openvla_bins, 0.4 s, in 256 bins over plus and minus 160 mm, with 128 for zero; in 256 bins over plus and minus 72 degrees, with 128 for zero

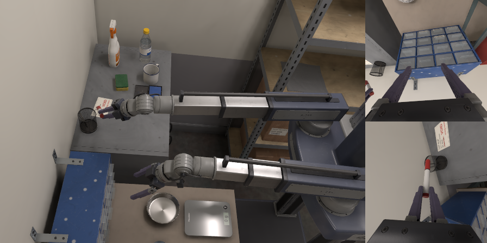R -328 -30 1373, -79 13 60, 45 78 43, 16. L -173 237 1226, -74 39 55, -4 79 -62, 80. Camera 2229, 13 -61 -78

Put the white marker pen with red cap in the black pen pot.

102 104 142 76 132 156 0 128 128 128 128 128 128 255
